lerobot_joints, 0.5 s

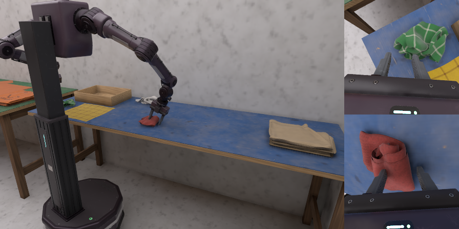R joints 31 62 -70 72 -55 8 78, 351 -361 27, -9 37 -93, 21 -90 -38, 63. L joints -66 -2 14 135 29 -58 37, 129 421 156, 8 46 -88, 94 -32 -8, 43. Torso joints 908. Base. Camera -706 -1258 576, 76 55 -35, 59 -81 0
{"right_j1.pos": 31.0, "right_j2.pos": 61.6, "right_j3.pos": -69.8, "right_j4.pos": 72.3, "right_j5.pos": -54.6, "right_j6.pos": 8.5, "right_j7.pos": 78.1, "right_grip.pos": 57, "left_j1.pos": -66.3, "left_j2.pos": -2.5, "left_j3.pos": 14.1, "left_j4.pos": 135.2, "left_j5.pos": 28.6, "left_j6.pos": -57.7, "left_j7.pos": 37.2, "left_grip.pos": 39, "t1.pos": 907.9, "forward.pos": 0.0, "left.pos": 0.0, "turn_left.pos": 0.0}

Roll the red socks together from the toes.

{"right_j1.pos": 31.3, "right_j2.pos": 60.2, "right_j3.pos": -69.8, "right_j4.pos": 68.9, "right_j5.pos": -56.0, "right_j6.pos": 13.2, "right_j7.pos": 75.8, "right_grip.pos": 53, "left_j1.pos": -66.3, "left_j2.pos": -2.4, "left_j3.pos": 14.1, "left_j4.pos": 135.2, "left_j5.pos": 28.5, "left_j6.pos": -57.8, "left_j7.pos": 37.2, "left_grip.pos": 39, "t1.pos": 907.7, "forward.pos": 0.0, "left.pos": -0.1, "turn_left.pos": 0.0}
